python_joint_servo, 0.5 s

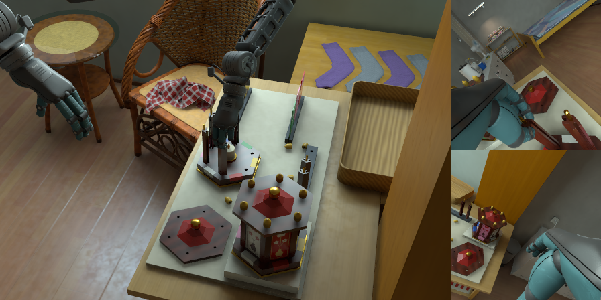R joints 26 68 -10 116 78 -77 1, 502 -345 487, 1 -1 -100, 87 50 0, 96, tips 15 -12 123, 21 106 124, 4 106 125, -13 107 122. L joints 60 46 -102 106 31 -29 37, 448 75 169, 6 -6 -100, -62 78 -8, 7, tips 16 -36 124, 24 -58 125, 6 -57 125, -10 -43 56. Torso joints 550. Base. Camera 1364 -538 1165, -60 41 -68, 57 82 -1
right.servo_j([0.458, 1.184, -0.173, 2.023, 1.361, -1.347, 0.010])
right.gripper.move(0.096)
right.move_thumb(0.015, -0.012, 0.123)
right.move_index(0.021, 0.106, 0.124)
right.move_middle(0.004, 0.106, 0.125)
right.move_ring(-0.013, 0.107, 0.122)
left.servo_j([1.042, 0.807, -1.772, 1.859, 0.545, -0.498, 0.654])
left.gripper.move(0.007)
left.move_thumb(0.016, -0.036, 0.124)
left.move_index(0.024, -0.058, 0.125)
left.move_middle(0.006, -0.057, 0.125)
left.move_ring(-0.010, -0.043, 0.056)
torso.move(0.550)
base.move(0.000, 0.000, 0.000)

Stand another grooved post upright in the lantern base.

left.servo_j([1.051, 0.814, -1.773, 1.872, 0.555, -0.505, 0.650])
left.gripper.move(0.015)
left.move_thumb(0.016, -0.033, 0.124)
left.move_index(0.024, -0.062, 0.125)
left.move_middle(0.006, -0.062, 0.125)
left.move_ring(-0.010, -0.042, 0.059)
